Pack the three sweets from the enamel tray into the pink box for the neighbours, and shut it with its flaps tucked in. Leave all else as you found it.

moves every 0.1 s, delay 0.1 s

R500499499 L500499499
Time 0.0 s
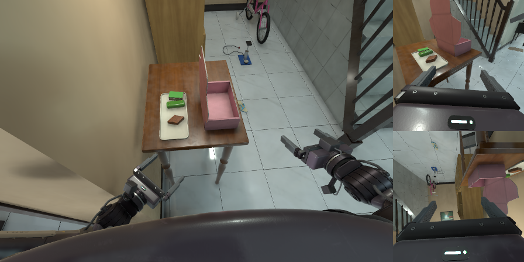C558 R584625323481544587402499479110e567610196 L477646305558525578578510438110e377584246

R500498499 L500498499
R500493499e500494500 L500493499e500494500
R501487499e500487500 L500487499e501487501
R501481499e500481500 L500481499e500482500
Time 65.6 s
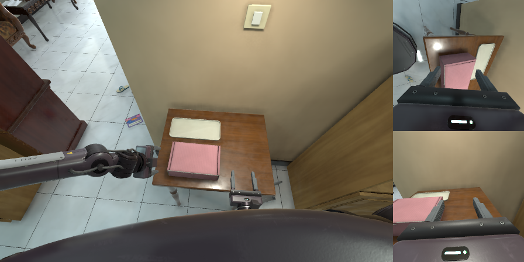C558 R547678311508511599600499492070e568612199 L459673322525586544508453588085e381573265

hold
L501500499
L502500500
hold
L501500500
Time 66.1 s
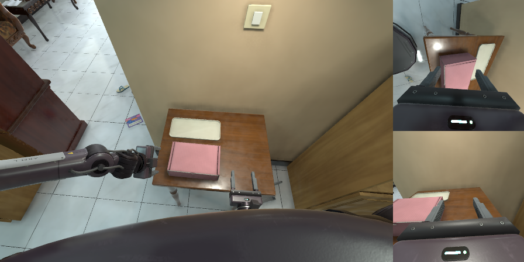C558 R547678310508511599600499492070e568612199 L460673322525586544508453588085e382573265

hold
hold
hold
hold
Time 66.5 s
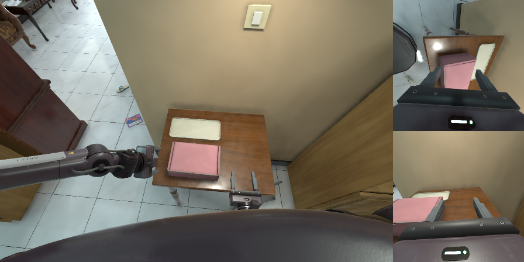C558 R547678310508511599600499492070e568612199 L460674322525586544508453588085e382573265

hold
hold
hold
hold
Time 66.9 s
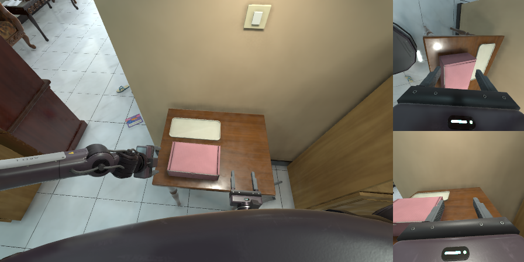C558 R547678310508511599600499492070e568612199 L460674322525586544508453588085e382573265

done
